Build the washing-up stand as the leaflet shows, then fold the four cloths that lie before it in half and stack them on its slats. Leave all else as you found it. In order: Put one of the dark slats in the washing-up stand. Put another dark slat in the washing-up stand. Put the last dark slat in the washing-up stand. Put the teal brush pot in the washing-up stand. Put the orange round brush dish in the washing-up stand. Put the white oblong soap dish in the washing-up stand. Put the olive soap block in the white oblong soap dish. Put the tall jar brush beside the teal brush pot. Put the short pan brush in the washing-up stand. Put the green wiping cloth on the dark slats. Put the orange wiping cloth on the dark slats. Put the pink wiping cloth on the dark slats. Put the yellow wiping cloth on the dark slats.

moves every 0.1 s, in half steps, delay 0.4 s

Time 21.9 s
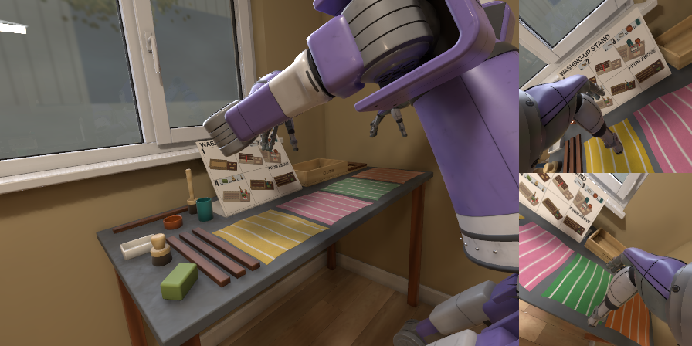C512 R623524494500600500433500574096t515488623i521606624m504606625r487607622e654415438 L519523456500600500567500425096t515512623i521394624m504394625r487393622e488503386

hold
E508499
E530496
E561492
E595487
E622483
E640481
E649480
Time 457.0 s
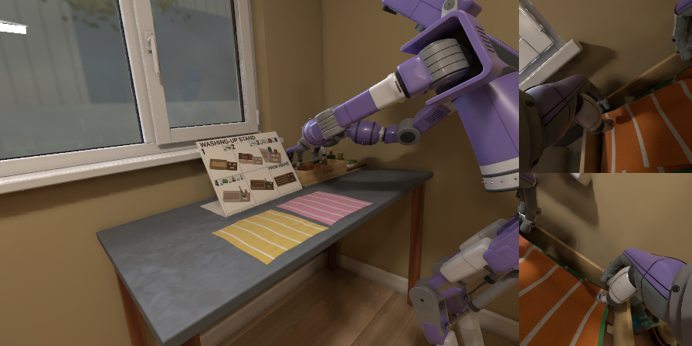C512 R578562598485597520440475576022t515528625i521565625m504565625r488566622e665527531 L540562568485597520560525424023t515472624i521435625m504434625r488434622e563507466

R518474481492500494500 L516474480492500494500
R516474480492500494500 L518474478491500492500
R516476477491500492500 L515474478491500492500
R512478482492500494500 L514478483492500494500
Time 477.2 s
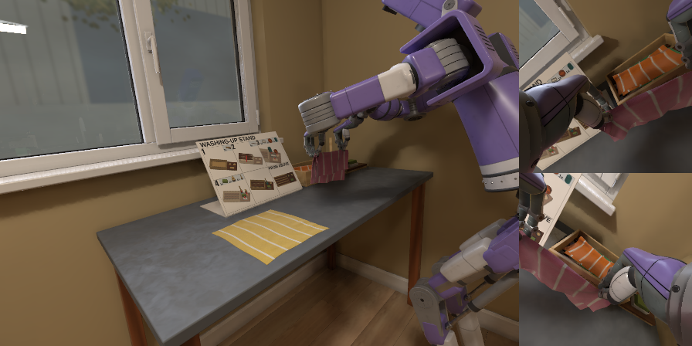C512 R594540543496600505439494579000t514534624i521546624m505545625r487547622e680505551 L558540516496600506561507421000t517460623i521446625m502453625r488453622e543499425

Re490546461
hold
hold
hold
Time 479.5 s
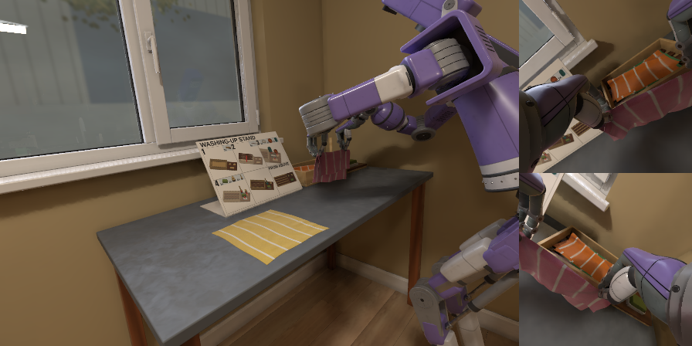C512 R599541552495600506439493579000t514534624i521546624m505545625r487547622e684525540 L563542525495600506561508421000t517460623i521446625m502453625r488453622e545501433

R497510539 L499510540
R484512539503500503500 L487512538503500503500
R477512538503500503500 L477512538503500503500
R474512538505500504500 L474514538505500504500
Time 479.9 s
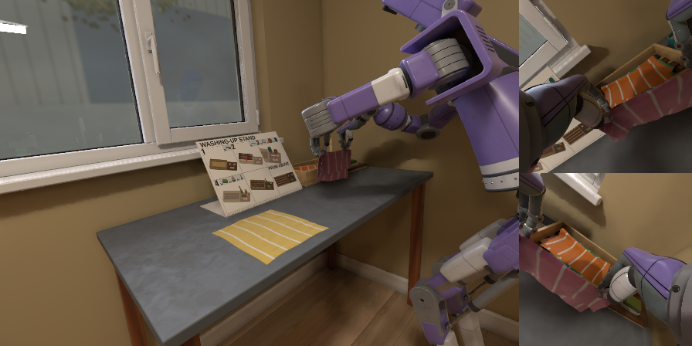C512 R603543561494600507439491579000t514534624i521546624m505545625r487547622e691524541 L568543534495600507561509421000t517460623i521446625m502453625r488453622e549503443

R476514537 L473514537
R476516537503500503500e483494505 L474514536503500503500
R473516537505500504500 L474516536505500504500
R474516536 L474518536
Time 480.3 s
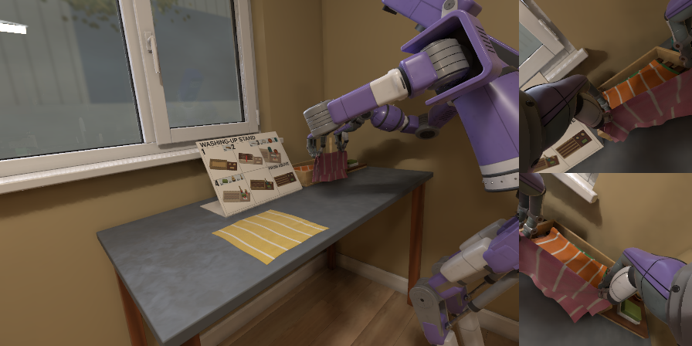C512 R599545570493599509439489578000t514534624i521546624m505545625r487547622e690523541 L564546542493599509561511421000t517460623i521446625m502453625r488453622e551503449

R472520534503500503500 L472520534503500503500e511500519
R472520534503500503500 L472520534504500501500e511498522
R475520534505500504500 L474520533506500502500
R475522531505500504500 L476522532505500504500
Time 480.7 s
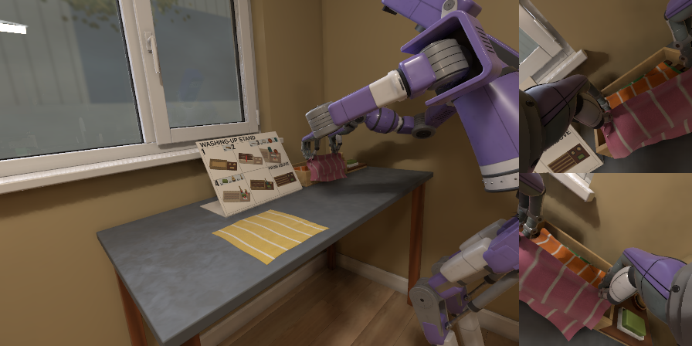C512 R594549578491599511439486578000t514534624i521546624m505545625r487547622e686522542 L559549550491599511560514422000t517460623i521446625m502453625r488453622e553505453

R475524531505500504500 L475524531505500504500
R475526531505500504500 L474526533505500504500
R478526531505500504500 L476526530505500504500
R476526530506500505500 L476526530506500505500
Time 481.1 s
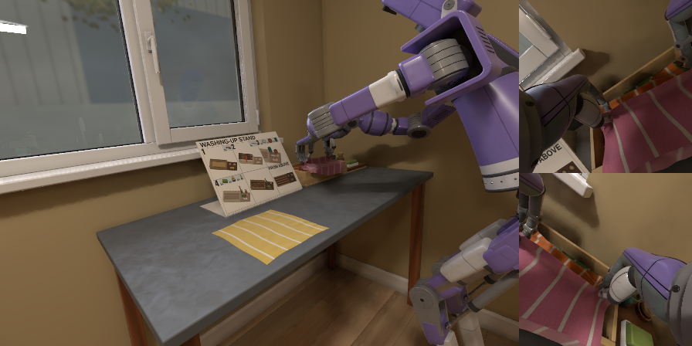C512 R588553585489599513439483578000t514534624i521546624m505545625r487547622e681522541 L553553558490599514560517422000t517460623i521446625m502453625r488453622e556505457

R476524530506500505500 L476526530506500505500
R480520525505500504500 L480522525505500504500
R484514520505502504500 L484514520505500504500
R490510515 L489508514
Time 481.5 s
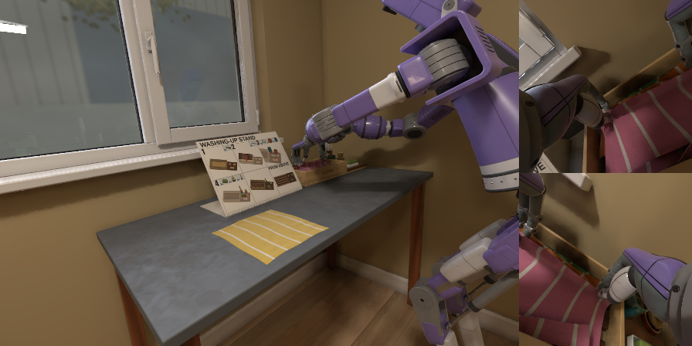C512 R583559592487598516440479577000t514534624i521546624m505545625r487547622e675522540 L547559565487598516560521422000t517460623i521446625m502453625r488453622e560507462

R492506509503500503500 L494506508
L496502505502500501500
hold
hold
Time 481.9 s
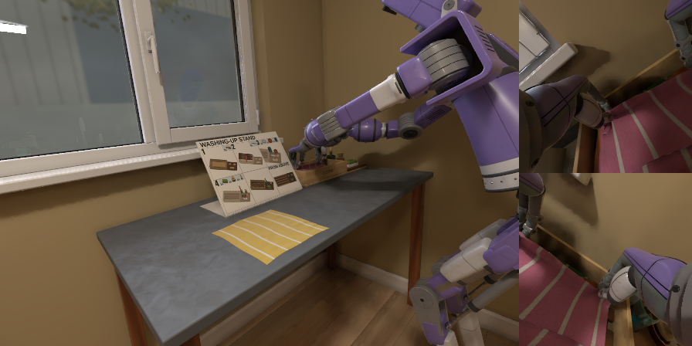C512 R578563597485597520441475577000t514534624i521546624m505545625r487547622e670521539 L543563570484597520559525423000t517460623i521446625m502453625r488453622e565508467

hold
hold
hold
hold
hold
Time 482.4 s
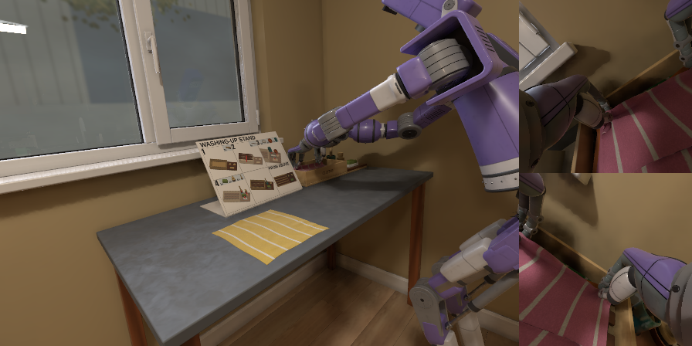C512 R578563598484596521441474576000t514534624i521546624m505545625r487547622e668521538 L542564571484597520559526423000t517460623i521446625m502453625r488453622e566508468

R501498498 L501498498
R504496495498500499500 L504494495
R508490491 L506490492498498499500
R510484488497500497500 L508486486
R512480482497500497500 L511478480497500497500
R513474477495500496500 L514474476497500495500e474484479
R516472474495500496500 L514470476497500495500
R514470476495500496500e517492511 L514472476494500495500
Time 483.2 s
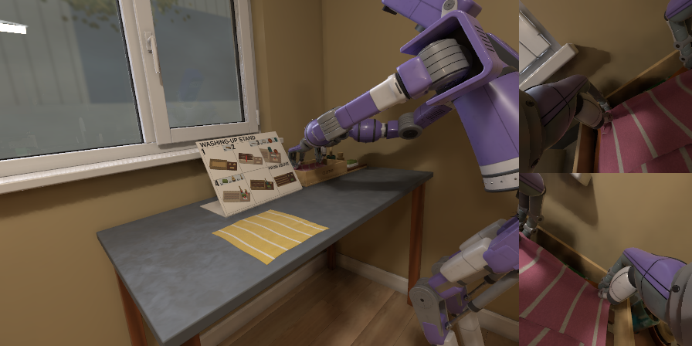C512 R578562597484597520441475576000t514534624i521546624m505545625r487547622e670521539 L543562570484597520559525424000t517460623i521446625m502453625r488453622e565508467

R514472476494500495500e516490513 L514470476494500495500
R513470477494500495500 L513470477494500495500
R513470477494500495500 L514472476494500495500
R513470477494500495500 L514470476494500495500
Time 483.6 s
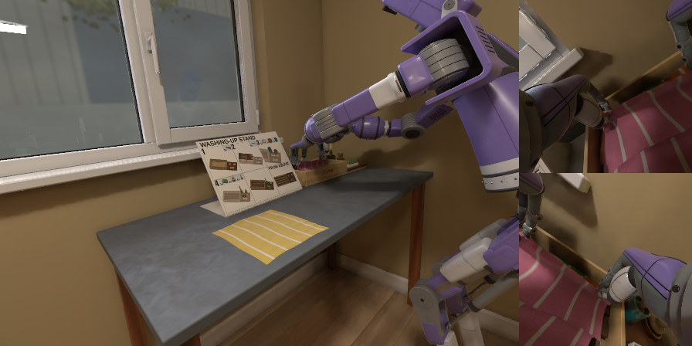C512 R581557593486598517440478577000t514534624i521546624m505545625r487547622e674521540 L546557565486597518560523423000t517460623i521446625m502453625r488453622e560506463

R513472474492500494500 L513472474493500497500
R513474474492500494500 L512472476491500495500
R513472474492500494500 L513472474492500494500
R513474474492500494500 L513474474492500494500
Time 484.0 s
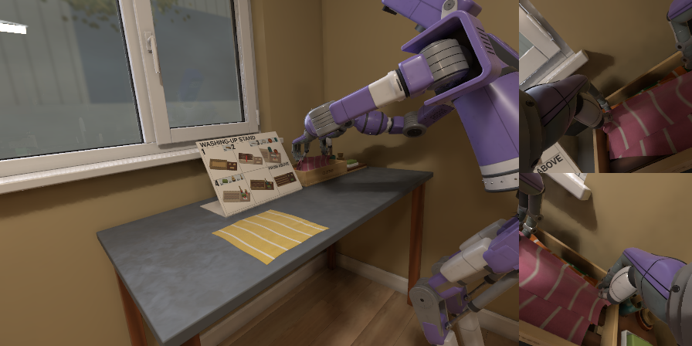C512 R585551587489599513440483578000t514534624i521546624m505545625r487547622e676520542 L549551560490598514561517423000t517460623i521446625m502453625r488453622e556503459

R512478479494500495500 L512480479494500495500
R510482485495500496500 L508484483494500495500
R506488489495500496500 L506488489
R503494493 L503492493
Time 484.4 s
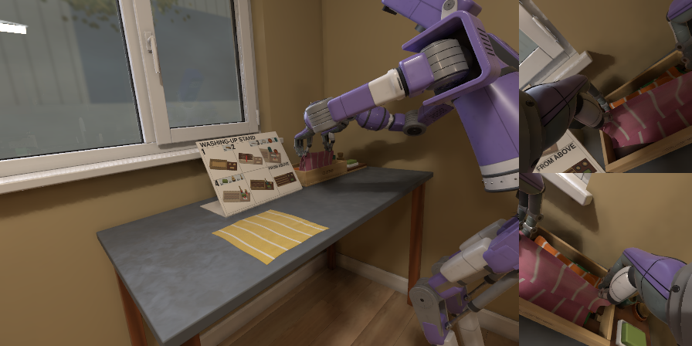C512 R588545581493599508439490579000t514534624i521546624m505545625r487547622e677518543 L552545554493599509561511422000t517460623i521446625m502453625r488453622e554501456

L503498497498500499500
hold
hold
hold
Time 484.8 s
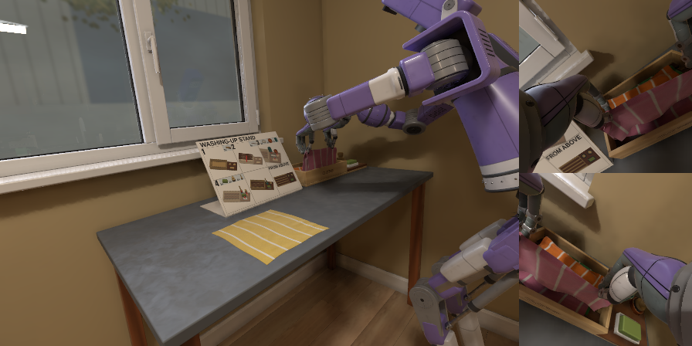C512 R590541578497600504439495579000t514534624i521546624m505545625r487547622e677517544 L554541550496600505562506421000t517460623i521446625m502453625r488453622e552499455

hold
hold
hold
hold
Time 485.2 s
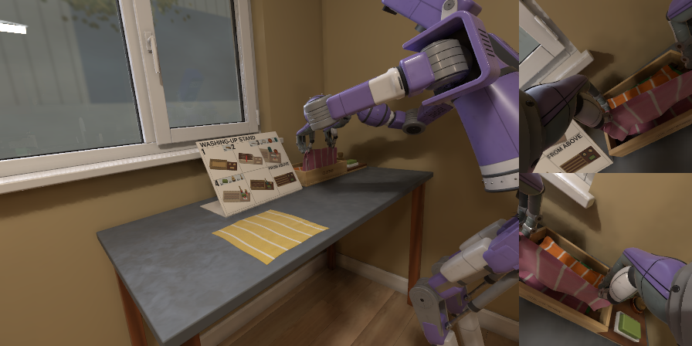C512 R590541577497600504439495579000t514534624i521546624m505545625r487547622e677517544 L555541550497600504562505421000t517460623i521446625m502453625r488453622e552499455

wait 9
R500500497 L500502497
R498502496 L498502496
R498506493 L498506493
R498510490500498500500 L498510490
R498514490 L498514490
R495516493 L495516493
R494518501502500501500 L493518502502502501500
R492520509 L492520509
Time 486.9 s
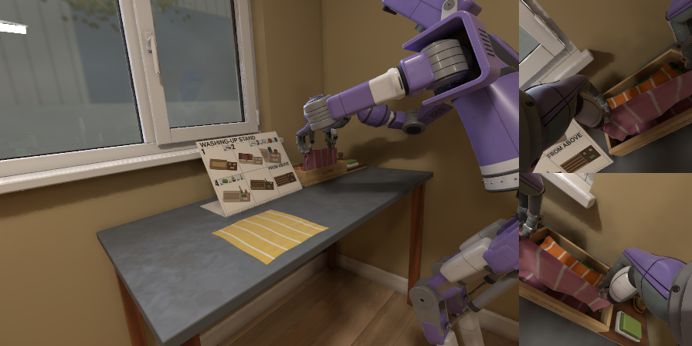C512 R590541576497600504439495579000t514534624i521546624m505545625r487547622e677517544 L555541549497600504562505421000t517460623i521446625m502453625r488453622e552499454

R493520515503500503500 L493520515503500503500
R492518517505500504500 L492518517505500504500e505502509
R492516517505500504500 L492516517505500504500
R492514517505500504500 L492514517505500504500
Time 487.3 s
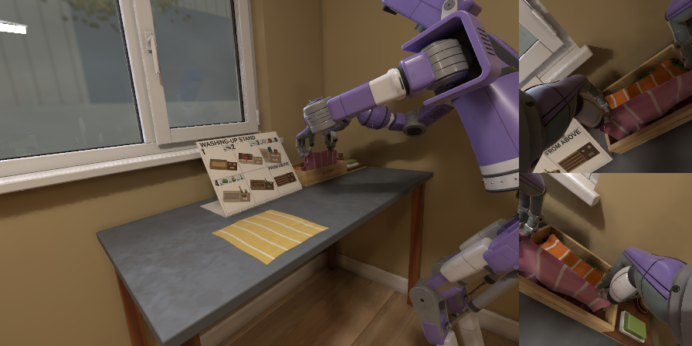C512 R589545575497600504438495579000t514534624i521546624m505545625r487547622e677519543 L554545548496600505561506421000t517460623i521446625m502453625r488453622e551501452

R492516517505500504500 L492516517503500503500
R492518517505500504500 L491516518505500504500
R492518517505500504500 L492516517505500504500
R492516517505500504500 L493518515505500504500
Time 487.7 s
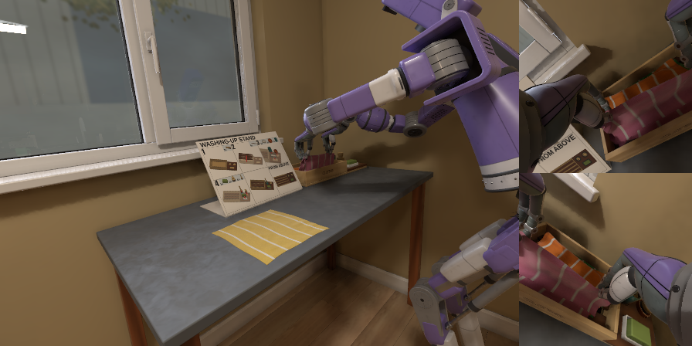C512 R587549579495600507439491578000t514534624i521546624m505545625r487547622e677520542 L552549551494600507561509421000t517460623i521446625m502453625r488453622e553502454

R493518518 L495518516
R495518516503500503500 L493518515503500503500
R495518516505500504500 L493518515505500504500
R493520515505500504500 L493520515505500504500
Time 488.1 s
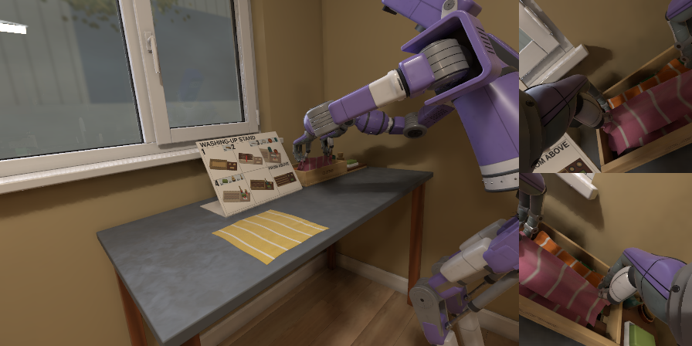C512 R585552582492599510439487578000t514534624i521546624m505545625r487547622e676521541 L550552555492599510561513422000t517460623i521446625m502453625r488453622e555504456

R493520515505500504500 L493520515505500504500
R494520513 L495520516
R494520513503500503500 L495520516503500503500
R493518515505500504500 L494520513505500504500
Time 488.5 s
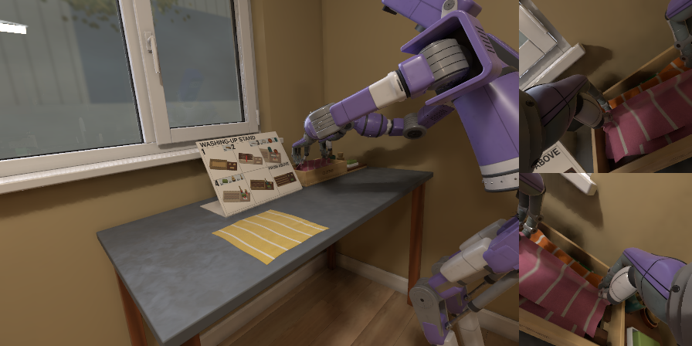C512 R584556586490599513439484578000t514534624i521546624m505545625r487547622e675522540 L548556559490599513560516422000t517460623i521446625m502453625r488453622e557506458

R494516513505500504500e497498500 L494516511505500504500
R497514510 L495512509
R498508506502500501500 L497508507502500501500
R497506503502500501500 L499508504502500501500
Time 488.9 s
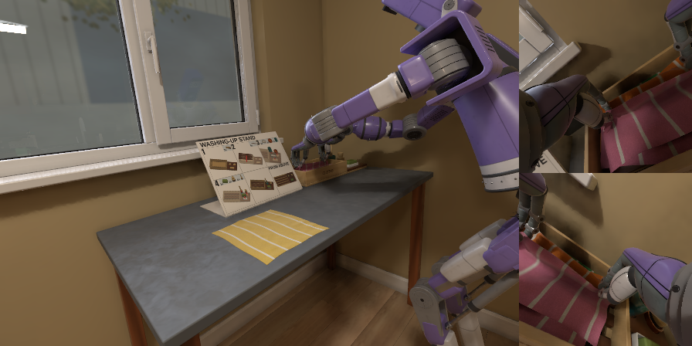C512 R582560589488598515439481577000t514534624i521546624m505545625r487547622e674523539 L547560562488598515560519422000t517460623i521446625m502453625r488453622e560508461

R499502502
hold
hold
hold
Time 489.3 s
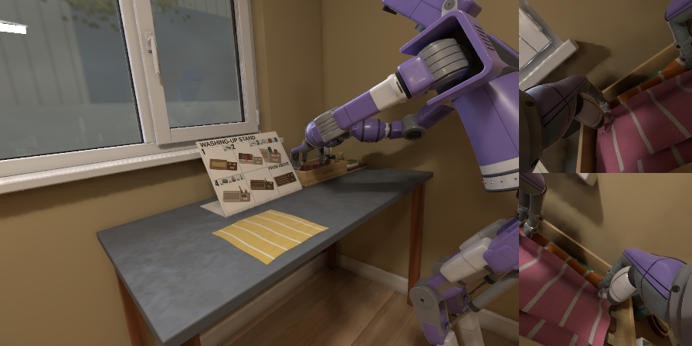C512 R581563592487598517440478577000t514534624i521546624m505545625r487547622e673523539 L546563564486598517560522423000t517460623i521446625m502453625r488453622e562509462

R500498500 L500498500t501476489
R500496500t503520492i499492496m500499498r500505501 L500496500t500484493i499509496m502503497r499496500
Rt501506498i500509502m499511501r499514501 Lt498500499i500498499m501491500r499489501
Rt501495500i500516501m499516501r500516500 Lt498511501i500490501m500486501r499480502
Rt501492501i500517501m500514500r501510499 Lt497514502i500489501m501482501r500485500
Ri500513499m500511500r501507499 Lm501488500r501492499
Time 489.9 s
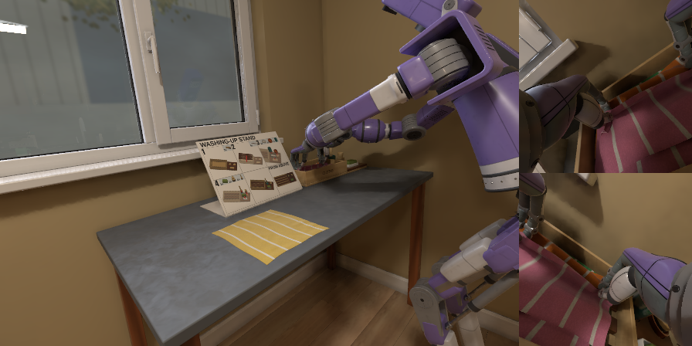C512 R581564592486597518440478577000t514534624i521546624m505545625r487547622e673523539 L546564564486597518559522423000t517460623i521446625m502453625r488453622e562509462

Ri500505500r500504500 Lt499505501i500497500m501495500
Rt500499500 Lt500501500
Lt500499500i500501500
hold
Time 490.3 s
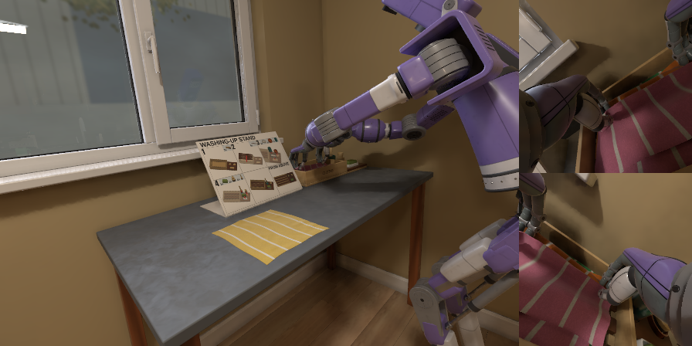C512 R581563592486597518440477577013t515532624i521560626m504560625r487562622e673523539 L546563565486597518559523423015t516468624i521437625m503440626r487436623e562509462

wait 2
R500496500 L500496500
R500492500 L500492500
R502486501498500499500 L498486499500500497500
R503480500497502497500 L500480497
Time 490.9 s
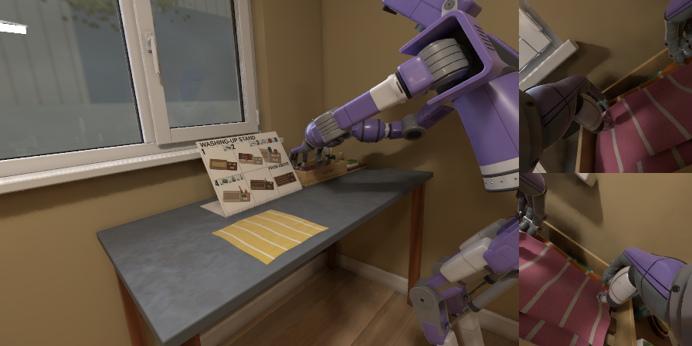C512 R581563592486597518440477577022t515528624i521565626m504566625r488566622e673523539 L546563565486597518559523423022t515472625i521435626m504434626r488434622e562509462

R504472495494502495500 L504472495494500495500
R506468492489500491500 L505466494489500491500e489472507
R506462492486500489500 L506462492486500489500e490466510
R508464491486500489500 L508466491484498487500
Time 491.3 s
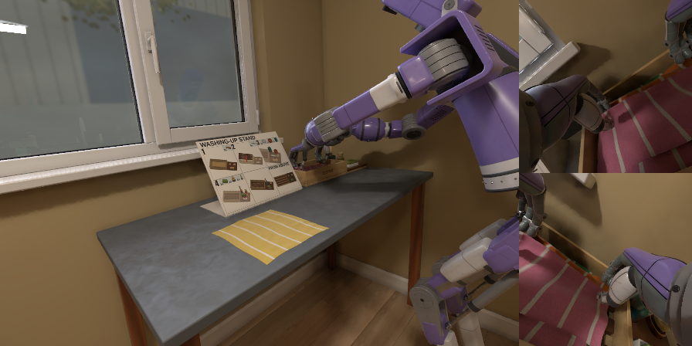C512 R581561592487598517440478577022t515528624i521565626m504566625r488566622e673522539 L546561564487598518560522423022t515472625i521435626m504434626r488434622e561509462

R508466491484500487500 L508466491484498487500
R509466489483500486500 L508466491483500486500
R508470491484500487500 L506472489483500489500
R506478492488500490500 L506478492486500492500
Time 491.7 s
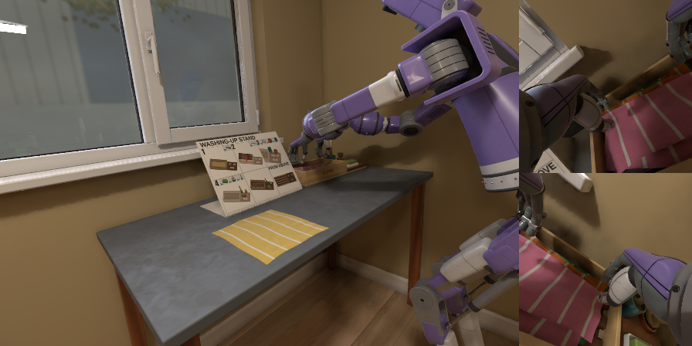C512 R583554590493599509439488579022t515528624i521565626m504566625r488566622e672518541 L547554563493599510561512422022t515472625i521435626m504434626r488434622e559504463

R504486495491500492500 L505484497492500494500
R503492497 L503490497495500496500
R501496498498500499500
hold
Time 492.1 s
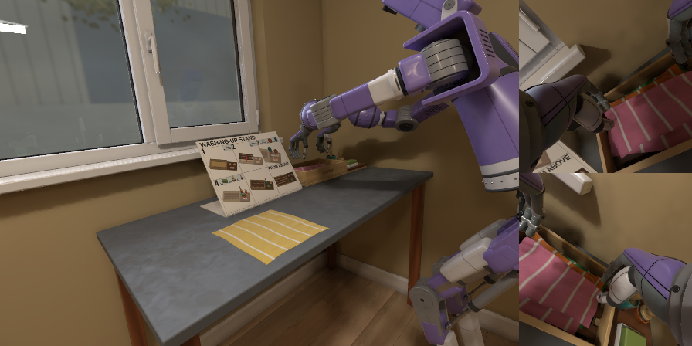C512 R585547587502600498439503579022t515528624i521565626m504566625r488566622e669513544 L549548560502600498562497421022t515472625i521435626m504435626r488434622e559498465

hold
hold
R502500494t500494500i500505500m500505500r500506500 L502500494t500505500i500495500m500496500r500496500
R506502487t500489500i500511500m500511500r500511500 L507502488t500510500i500490500m500490500r500490500
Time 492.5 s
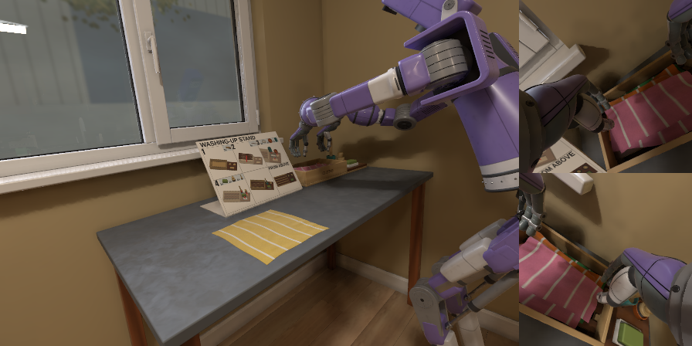C512 R585546587504600495439507579022t515528624i521565626m504566625r488566622e667511544 L550546559504600495562493421022t515472625i521435626m504434626r488434622e559497467

R512502476502500501500t500484500i500516500m500515500r500512500 L513502474t500515500i500485500m500485500r500486500
R518504465t500483500i500517500m500517500r500514500 L519504464502500501500t500517500i500483500m500484500r500485500
R525504450502498501500t500483500i500516500m500516500r500516500 L524504448503500503500t500518500i500483500m500483500r500483500e470508451
R529506441503498503500r500513500 L529504439
R531506435503498503500e545526498 L533506434502498501500r500493499
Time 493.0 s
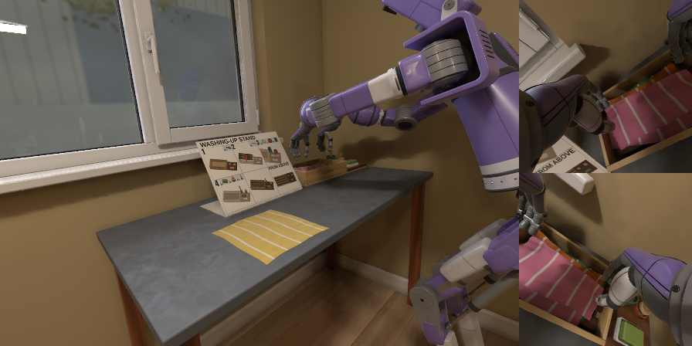C512 R586546585504600495439507579038t515521624i521573626m504574625r487574622e668512544 L551546557504600495562493421036t515478625i521428626m504428626r488427622e558497465

R533506434502498501500 L533508434502498501500
R533506434502498501500 L531506433502500501500
R530506437 L530504434502500501500
R527508434502500501500 L528508433502500501500e485504449
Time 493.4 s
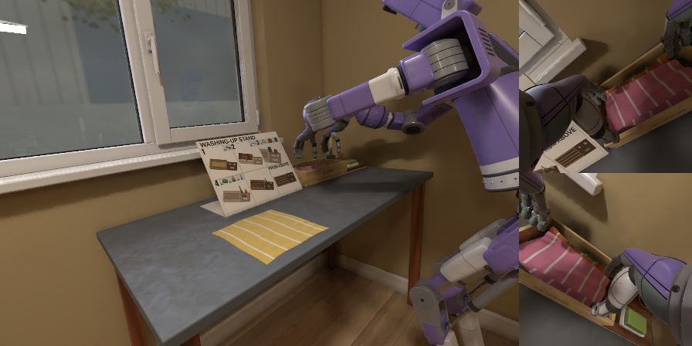C512 R591547574502600498438503578074t515502624i521591626m504592625r487592622e676517543 L556547546502600497562496421074t515498625i521409626m504409626r488409622e553499455

R523508434502500501500 L524508432502500501500e486500447
R518510433 L518510430e488502444
R514512432500498500500 L512512430e490502443
R511512429 L511512429e491500441
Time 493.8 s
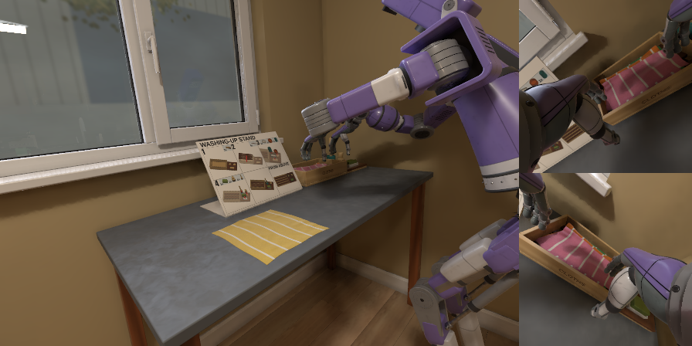C512 R598548560501600499437501578076t515501624i521592626m504592625r487593622e684523542 L563548531501600500562499422076t515499625i521408626m504408626r488407621e548502444

R509510428 L509512428e492498437
R508510429 L509512428500500500500e495496437
R508512429500500500500 L509512428
R509512428 L509512428
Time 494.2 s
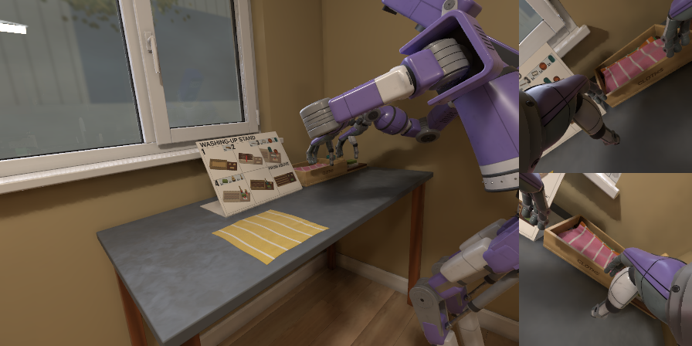C512 R602550547500600501437499578076t515501624i521592626m504592625r487593622e688527538 L566550518500600501563501422076t515499625i521408626m504408626r488407621e546503431

R510512431 L508510429
R506510441 L506510441
R505508455 L505508453500498500500
R504506470 L504506470
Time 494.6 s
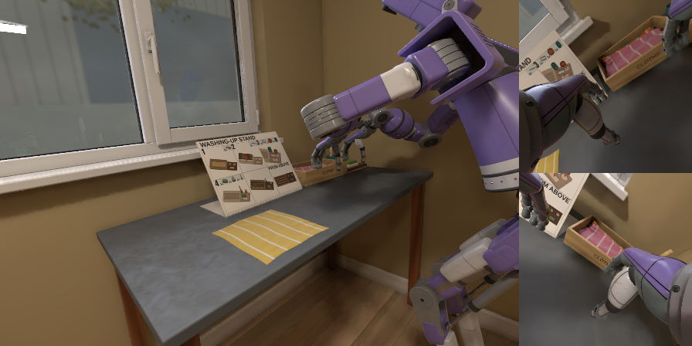C512 R604552529499600501437499578076t515501624i521592626m504592625r487593622e687532534 L568553501500600501563501422076t515499625i521408626m504408626r488407621e544502417

R504504483e494500498 L502502481
R502502491
L500502497
R500500500500500500500
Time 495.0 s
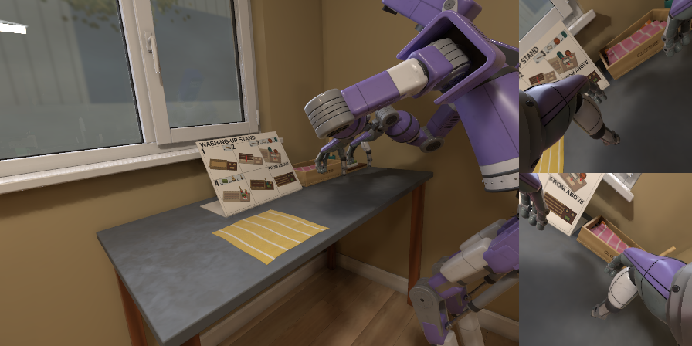C512 R605554518499600501437499578076t515501624i521592626m504592625r487593622e684536528 L570554489500600501563501422076t515499625i521408626m504408626r488407621e545500405

hold
hold
B500502500
B500504500
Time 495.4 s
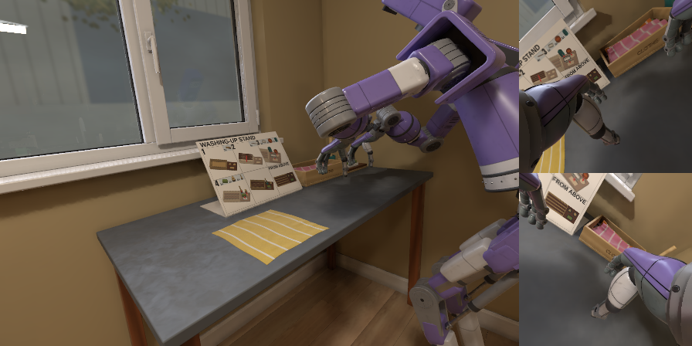C512 R605555516499600501437499578076t515501624i521592626m504592625r487593622e684536528 L570555487500600501563501423076t515499625i521408626m504408626r488407621e545500403

B500507501
R498500499 B500511501
B499514501
B499517501
B499520501
